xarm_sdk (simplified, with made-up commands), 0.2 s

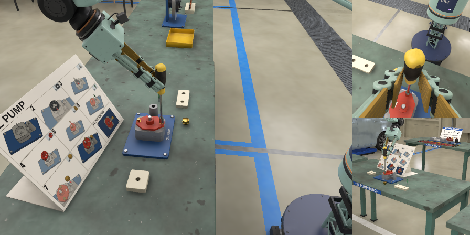R 851 -16 240, -64 -18 -74, -26 97 0, 32. Camera 714 712 691, 7 -77 -63, -99 -10 2
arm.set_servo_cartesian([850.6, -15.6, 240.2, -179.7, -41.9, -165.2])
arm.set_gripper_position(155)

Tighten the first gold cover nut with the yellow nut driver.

arm.set_servo_cartesian([850.2, -15.7, 239.3, -179.2, -41.6, -166.0])
arm.set_gripper_position(126)
